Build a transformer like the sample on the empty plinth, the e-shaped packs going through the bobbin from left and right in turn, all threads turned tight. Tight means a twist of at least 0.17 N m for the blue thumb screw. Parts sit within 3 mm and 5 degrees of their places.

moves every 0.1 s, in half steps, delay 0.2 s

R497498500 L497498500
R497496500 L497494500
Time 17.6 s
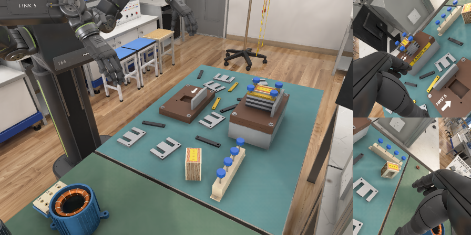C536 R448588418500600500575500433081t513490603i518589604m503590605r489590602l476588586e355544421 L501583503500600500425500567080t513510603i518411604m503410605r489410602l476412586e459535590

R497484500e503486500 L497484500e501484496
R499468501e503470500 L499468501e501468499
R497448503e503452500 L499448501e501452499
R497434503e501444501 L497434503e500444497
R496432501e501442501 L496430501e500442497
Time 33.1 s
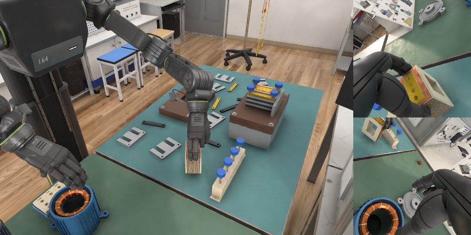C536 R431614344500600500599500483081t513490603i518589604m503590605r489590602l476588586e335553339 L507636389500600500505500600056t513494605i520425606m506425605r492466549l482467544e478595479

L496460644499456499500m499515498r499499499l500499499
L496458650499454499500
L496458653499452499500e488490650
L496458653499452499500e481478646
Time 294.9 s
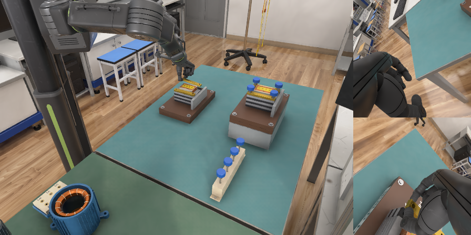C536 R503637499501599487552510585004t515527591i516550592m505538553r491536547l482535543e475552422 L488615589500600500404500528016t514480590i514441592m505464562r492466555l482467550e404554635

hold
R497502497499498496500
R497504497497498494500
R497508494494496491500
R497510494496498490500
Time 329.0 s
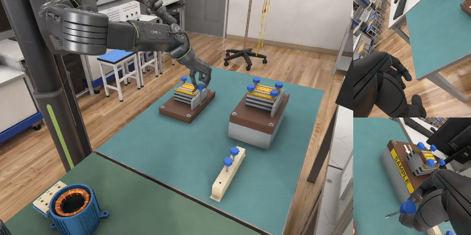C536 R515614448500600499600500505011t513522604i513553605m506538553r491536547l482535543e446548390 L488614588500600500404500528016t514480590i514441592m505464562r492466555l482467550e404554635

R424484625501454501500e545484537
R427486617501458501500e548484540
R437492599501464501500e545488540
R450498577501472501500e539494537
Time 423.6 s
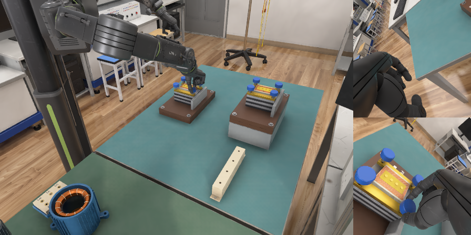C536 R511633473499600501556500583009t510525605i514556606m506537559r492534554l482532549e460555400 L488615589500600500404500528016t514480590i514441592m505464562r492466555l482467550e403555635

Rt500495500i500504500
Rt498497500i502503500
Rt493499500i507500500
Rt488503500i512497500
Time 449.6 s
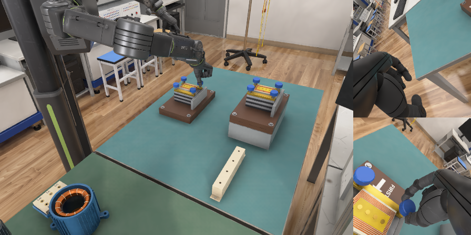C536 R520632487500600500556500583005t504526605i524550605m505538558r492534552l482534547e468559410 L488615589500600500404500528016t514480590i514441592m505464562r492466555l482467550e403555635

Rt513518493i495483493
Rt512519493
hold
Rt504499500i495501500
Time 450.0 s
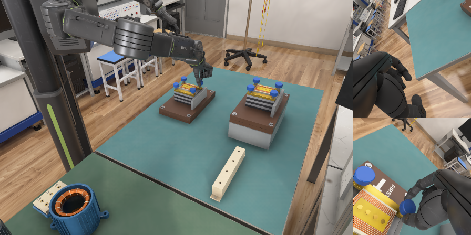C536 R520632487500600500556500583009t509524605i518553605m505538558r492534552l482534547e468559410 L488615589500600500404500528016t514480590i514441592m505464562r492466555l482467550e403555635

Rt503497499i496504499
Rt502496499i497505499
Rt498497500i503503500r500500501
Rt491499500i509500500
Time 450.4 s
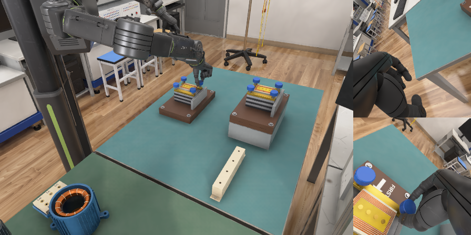C536 R520632487500600500556500583014t513521604i512557605m505538558r492534552l482534547e468559410 L488615589500600500404500528016t514480590i514441592m505464562r492466555l482467550e403555635

Rt486504500i514496500
Rt486507500i512493500
Rt494509500i506492500
Rt504513500i497488498
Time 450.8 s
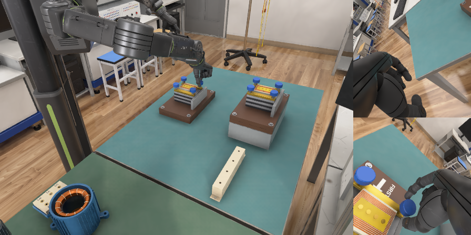C536 R520632487500600500556500583014t503521604i524557605m505538558r492534553l482534547e468559410 L488615589500600500404500528016t514480590i514441592m505464562r492466555l482467550e403555635

Rt513517498i491483495
Rt514516496i491483493
Rt516511498i493487495
Rt515511497i491487493
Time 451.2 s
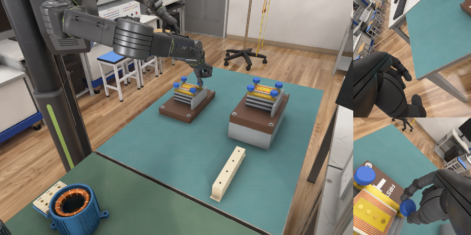C536 R520632487500600500556500583002t501529605i526549605m505538558r492534553l482534547e468559410 L488615589500600500404500528016t514480590i514441592m505464562r492466555l482467550e403555635

Rt515512496
Rt515514495
Rt514516494
Rt513518493i494484492
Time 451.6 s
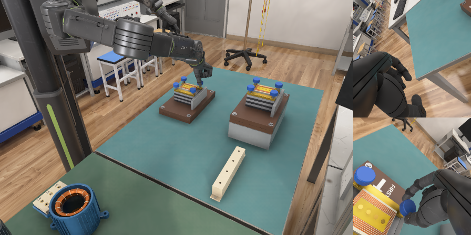C536 R520632487500600500556500583006t505525605i523551605m505538558r492534553l482534547e468559410 L488615589500600500404500528016t514480590i514441592m505464562r492466555l482467550e403555635

Rt512519493i494483493
hold
Ri499481493
Rt502498500i498502500
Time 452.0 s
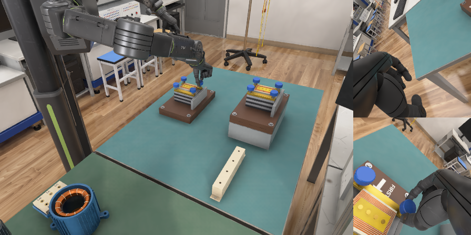C536 R520632487500600500556500583010t512523605i516554605m505538558r492534553l482534547e468559410 L488615589500600500404500528016t514480590i514441592m505464562r492466555l482467550e403555635

Rt501495500i499505500
Rt498496500i501505500
Rt493498499i507502499
Rt487502500i512498500
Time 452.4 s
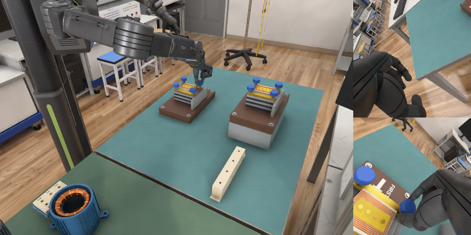C536 R520632487500600500556500583015t515520605i513558605m505538558r492534553l482534547e468559410 L488615589500600500404500528016t514480590i514441592m505464562r492466555l482467550e403555635

Rt485506500i514494500
Rt490508500i508493500
Rt500511499i500489498
Rt510515498i493485496
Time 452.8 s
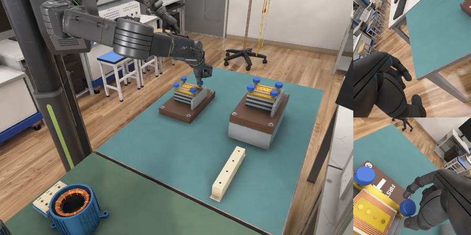C536 R520632487500600500556500583012t500522605i527555605m505538558r492534553l482534547e468559410 L488615589500600500404500528016t514480590i514441592m505464562r492466555l482467550e403555635

Rt514517497i491483494
Rt515511498i492487495
Rt515511498
Rt515512497i492486494
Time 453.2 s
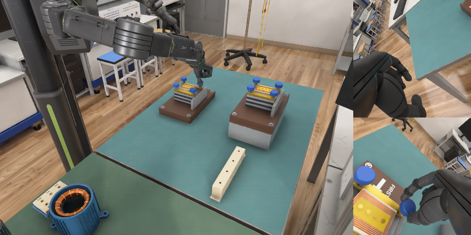C536 R520632487500600500556500583002t501529605i526549605m505538558r492534553l482534547e468559410 L488615588500600500404500528016t514480590i514441592m505464562r492466555l482467550e403555635

Rt515514495
Rt515516494i494485493
Rt514518493i495484492
hold
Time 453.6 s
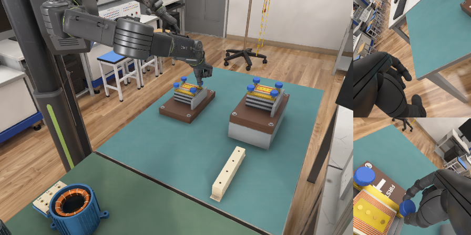C536 R520632487500600500556500583007t505525605i521551606m505538558r492534553l482534547e468559410 L488615589500600500404500528016t514480590i514441592m505464562r492466555l482467550e403555635

Rt511520493
Ri497482493
Rt504499500i494502500
Rt504496500i496505500
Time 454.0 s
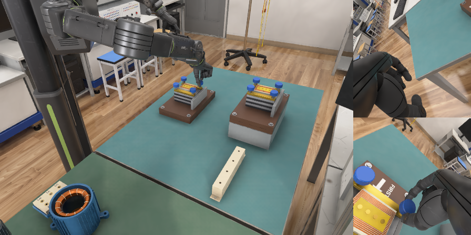C536 R520632487500600500556500583010t510524605i518554605m505538558r492534553l482534547e468559410 L488615589500600500404500528016t514480590i514441592m505464562r492466555l482467550e403555635

Rt502496499
Rt496497500i504502500
Rt490500500i510499500
Rt486505500i514495500
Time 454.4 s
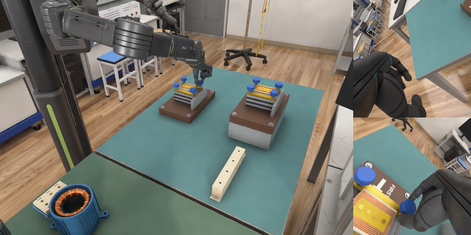C536 R520632487500600500556500583016t514520604i513559605m505538558r492534553l482534547e468559410 L488614589500600500404500528016t514480590i514441592m505464562r492466555l482467550e403555635

Rt487507500i511494500
Rt496509499i504492499
Rt507514499i496487497
Rt514517497i491483494
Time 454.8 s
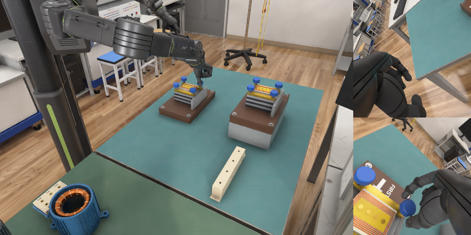C536 R520632487500600500556500583010t498523605i527554605m505538558r492534553l482534547e468559410 L488615589500600500404500528016t514480590i514441592m505464562r492466555l482467550e403555635

Rt516511498
Rt515511498
Rt515512497
Rt514514496i492486494
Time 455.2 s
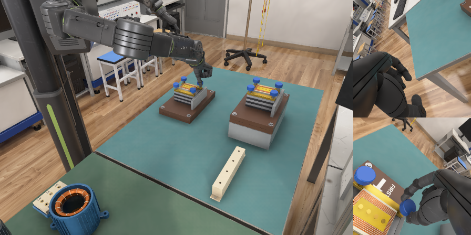C536 R520632487500600500556500583003t502527605i525549605m505538558r492534553l482534547e468559410 L488615588500600500404500528016t514480590i514441592m505464562r492466555l482467550e403555635

Rt514515495i492486493
Rt514517494
Rt513519493
Ri496482492
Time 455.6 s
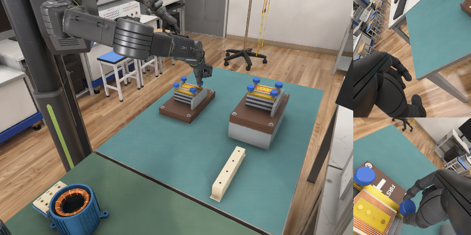C536 R520632487500600500556500583008t507524605i520552605m505538558r492534553l482534547e468559410 L488615589500600500404500528016t514480590i514441592m505464562r492466555l482467550e403555635

Rt511520492
Rt504500499i496501500
Rt500497499i500503500
Rt500496500i500505500
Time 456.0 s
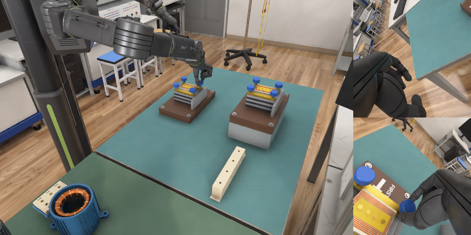C536 R520632487500600500556500583010t515523605i513554605m505538558r492534553l482534547e468559410 L488615589500600500404500528016t514480590i514441592m505464562r492466555l482467550e403555635

Rt497497500i502503500
Rt492499500i508501500
Rt487503500i513496500
Rt486507500i513493500
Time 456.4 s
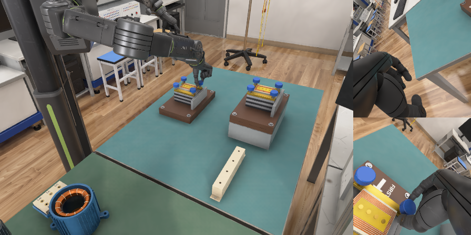C536 R520632487500600500556500583017t513519604i514559605m505538559r492534553l482534547e468559410 L488614589500600500404500528016t514480590i514441592m505464562r492466555l482467550e403555635

Rt492508500i507492500
Rt502512499i499489498
Rt511516498i492484495
Rt514517496i490483493
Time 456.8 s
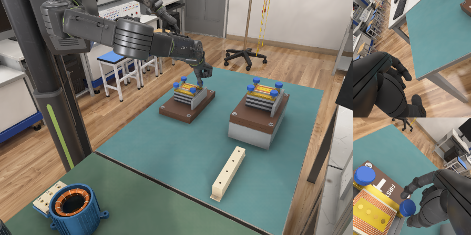C536 R520632487500600500556500583006t499526605i528552605m505538559r492534553l482534547e468559410 L488615589500600500404500528016t514480590i514441592m505464562r492466555l482467550e403555635

Rt516511498i492487494
hold
Rt515513497i493487494
Rt514514495i492486493
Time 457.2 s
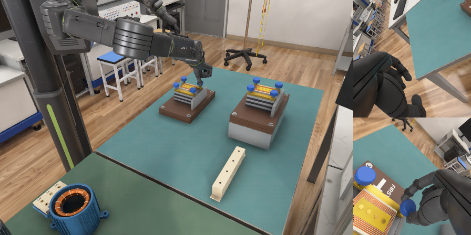C536 R520632487500600500556500583004t503527605i525549605m505538558r492534553l482534547e468559410 L488614589500600500404500528016t514480590i514441592m505464562r492466555l482467550e403555635

Rt514516494
Rt513518493i494484492
Rt512519493
hold
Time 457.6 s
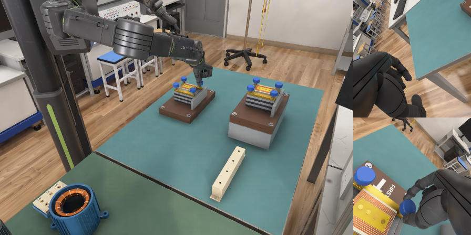C536 R520632487500600500556500583008t508524605i520552605m505538559r492534553l482534547e468559410 L488615589500600500404500528016t514480590i514441592m505464562r492466555l482467550e403555635

Rt509521492i498482493
Rt503499499i495502500
Rt502496499i496505500
Rt500496500i500505500
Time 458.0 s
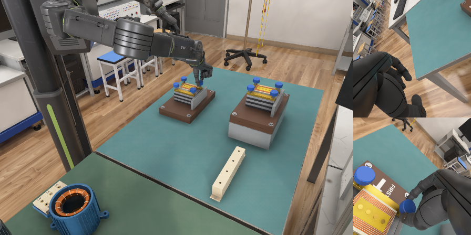C536 R520632487500600500556500583011t513523605i515554605m505538558r492534553l482534547e468559410 L488615589500600500404500528016t514480590i514441592m505464562r492466555l482467550e403555635

Rt495498500i505502500
Rt488501500i511498500
Rt485506500i513494500
Rt489508500i510493500
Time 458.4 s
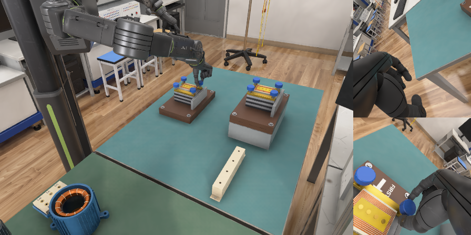C536 R520632487500600500556500583017t511519604i516559605m505538559r492534553l482534547e468559410 L488614589500600500404500528016t514480590i514441592m505464562r492466555l482467550e403555635

Rt498510500i502491499
Rt508514498i494486496
Rt514517497i491483494
Rt516511498i492487495
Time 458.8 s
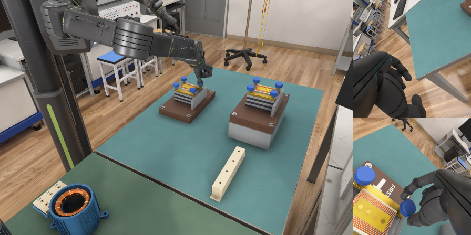C536 R520632487500600500556500583004t499528604i527550605m505538559r492534553l482534547e468559410 L488615589500600500404500528016t514480590i514441592m505464562r492466555l482467550e403555635

hold
Rt515512497i492486494
Rt514514496
Rt514516494i494485492
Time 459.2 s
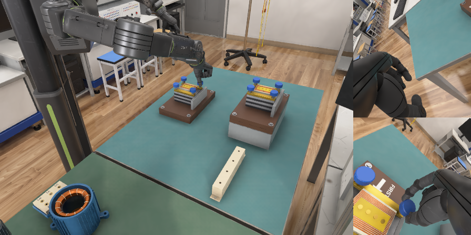C536 R520632487500600500556500583005t503526605i523551606m505538559r492534553l482534547e468559410 L488615589500600500404500528016t514480590i514441592m505464562r492466555l482467550e403555635

Rt514518493
Ri496483492
Rt511520493i498482493
hold
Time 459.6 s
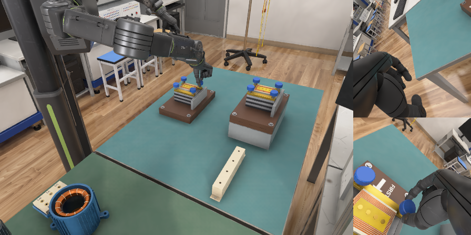C536 R520632487500600500556500583010t509524605i517554605m505538558r492534553l482534547e468559410 L488615589500600500404500528016t514480590i514441592m505464562r492466555l482467550e403555635

Rt502500499i497501500
Rt501497499i498503500
Rt500495500i499504500
Rt497497500i503503500
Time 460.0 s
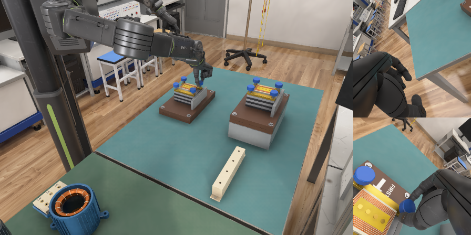C536 R520632487500600500556500583012t514522605i513556605m505538559r492534553l482534547e468559410 L488615589500600500404500528016t514480590i514441592m505464562r492466555l482467550e403555635

R499500499t491500500i509500500
Rt486504500i513496500
Rt486507500i512493500
Rt494509499i506492499
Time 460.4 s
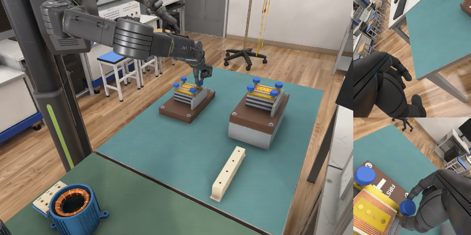C536 R520632487500600500556500583016t508519604i519559605m505538559r492534553l482534547e468559410 L488615589500600500404500528016t514480590i514441592m505464562r492466555l482467550e403555635

Rt505513499i498488498
Rt513516498i492484495
Rt514516497i491483494
Rt515510498i492487494
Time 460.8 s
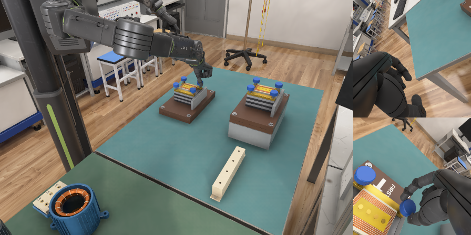C536 R520632487500600500556500583002t500529604i526549605m505538559r492534553l482534547e468559410 L488615589500600500404500528016t514480590i514441592m505464562r492466555l482467550e403555635

hold
Rt514510497i491487493
Rt514512496
Rt514514494
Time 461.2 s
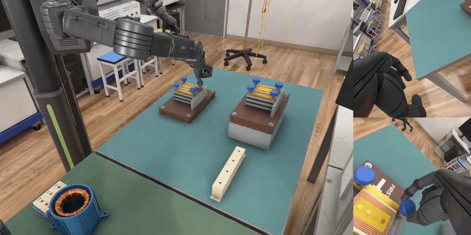C536 R520632487500600500556500583002t503529604i524549605m505538559r492534553l482534547e468559410 L488615589500600500404500528016t514480590i514441592m505464562r492466555l482467550e403555635

Rt514517493i495484492
hold
hold
Rt509520493i499481493
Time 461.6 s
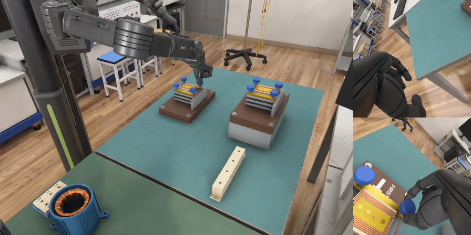C536 R520632487500600500556500583009t509524604i518553605m505538559r492534553l482534547e468559410 L488615589500600500404500528016t514480590i514441592m505464562r492466555l482467550e403555635

Rt503497500i496502500
Rt502495500i497505500
Rt500495500i500504500
Rt494498500i506502500
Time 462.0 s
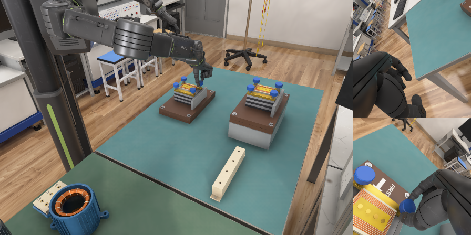C536 R520632487500600500556500583012t513522605i514556605m505538559r492534553l482534547e468559410 L488615589500600500404500528016t514480590i514441592m505464562r492466555l482467550e403555635

Rt488502500i512498500
Rt485506500i513494500
Rt490508499i508492499
Rt500511499i501490498
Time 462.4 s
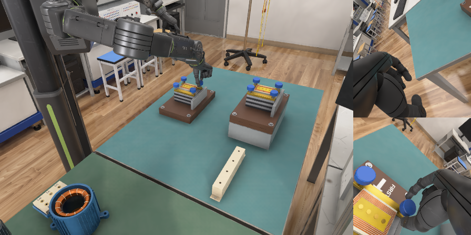C536 R520632487500600500556500583015t505520605i522558606m505538559r492534553l482534547e468560410 L488615589500600500404500528016t514480590i514441592m505464562r492466555l482467550e403555635

Rt510515498i493485496
Rt514517497i491483494
Rt515511498i492487495
Rt515511498
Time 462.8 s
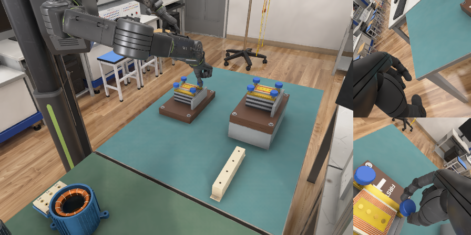C536 R520632487500600500556500583002t501529604i526549605m505538558r492534553l482534547e468560410 L488615589500600500404500528016t514480590i514441592m505464562r492466555l482467550e403555635

Rt515512497i492487494
Rt515514495i493486493
Rt515516494
Ri493484493
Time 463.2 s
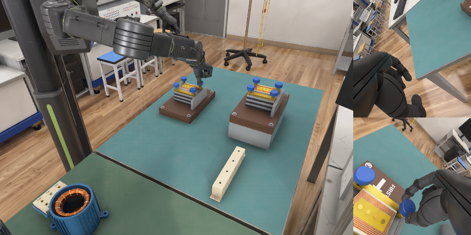C536 R520632487500600500556500583005t504526605i524550605m505538559r492534553l482534547e468559410 L488615589500600500404500528016t514480590i514441592m505464562r492466555l482467550e403555635

Rt513518493
Rt512519493
hold
Rt505499500i496502500
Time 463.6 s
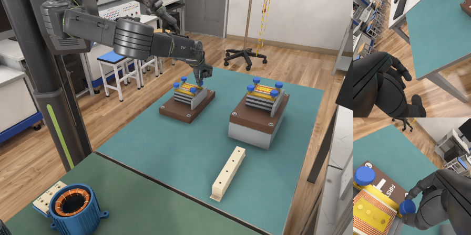C536 R520632487500600500556500583010t509523605i517554606m505538559r492534553l482534547e468559410 L488615589500600500404500528016t514480590i514441592m505464562r492466555l482467550e403555635

Rt504496500i496505500
Rt502496499i497505499
Rt496497499i503503499
Rt490501500i510499500
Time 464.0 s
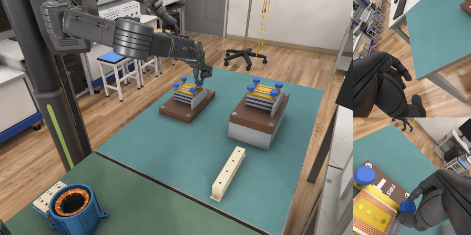C536 R520632487500600500556500583014t514521605i513558606m505538559r492534553l482534547e468559410 L488615589500600500404500528016t514480590i514441592m505464562r492466555l482467550e403555635

Rt486505500i514495500
Rt487507500i511493500
Rt496509500i504491499
Rt506513499i495487497
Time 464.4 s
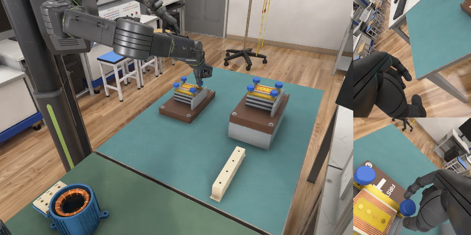C536 R520632487500600500556500583013t502522604i525556605m505538559r492534553l482534547e468560410 L488615589500600500404500528016t514480590i514441592m505464562r492466555l482467550e403555635

Rt513517497i490483494
Rt516511498
Rt515511498i493487495
Rt515512497
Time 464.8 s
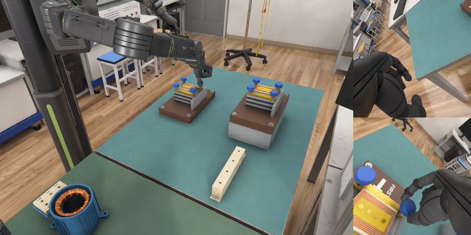C536 R520632487500600500556500583003t501528604i525549605m505538559r492534553l482534547e468560410 L488614589500600500404500528016t514480590i514441592m505464562r492466555l482467550e403555635

Rt514514496i494486494
Rt513516495i493485493
Rt513517494
Rt512519493
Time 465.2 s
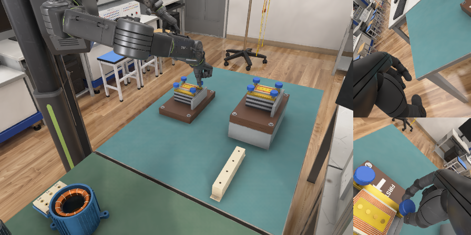C536 R520632487500600500556500583007t506525605i523551605m505538559r492534553l482534547e468559410 L488615589500600500404500528016t514480590i514441592m505464562r492466555l482467550e403555635

Rt511520492i497482492
hold
Rt503500499i495501499
Rt502497500i497503500
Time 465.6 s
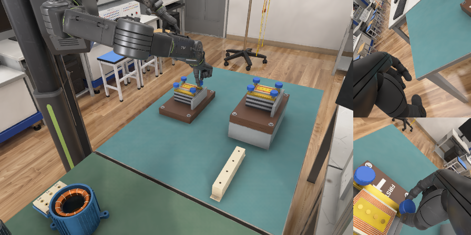C536 R520632487500600500556500583010t512523605i516554605m505538559r492534553l482534547e468559410 L488615589500600500404500528016t514480590i514441592m505464562r492466555l482467550e403555635

Rt501496500i498505500
Rt499497500i502503500
Rt492499500i507501500
Rt487503500i513496500
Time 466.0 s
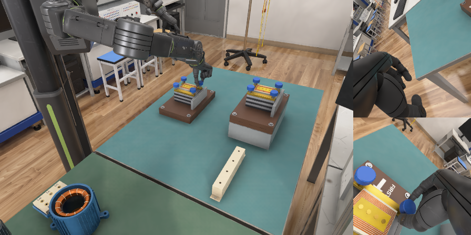C536 R520632487500600500556500583016t514520605i513558605m505538559r492534553l482534547e468560410 L488614589500600500404500528016t514480590i514441592m505464562r492466555l482467550e403555635

Rt485507500i513493500
Rt492508500i508492500
Rt502512499i499489498
Rt512516498i492484495
